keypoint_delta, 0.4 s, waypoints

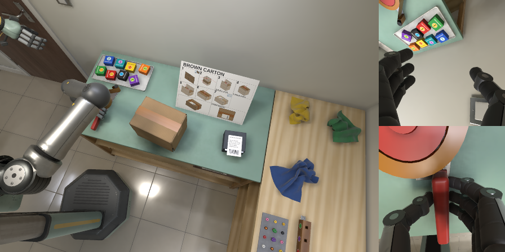R -538 1187 509, 5 100 1, 97 -4 -24, 16, tips 0 -18 145, 23 16 146, 0 15 146, -23 14 147. L -760 868 790, 50 84 22, -60 14 79, 84, tips 0 52 145, 23 -50 147, 0 -50 147, -23 -50 147. Base. Camera 1224, 0 94 35, 100 0 0

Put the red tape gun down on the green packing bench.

R500500500495499501504499499t500499500i500501500m500501500r500501500 L500500500504498495496500505t500498500i500499500m500501500r500501500 B500500500
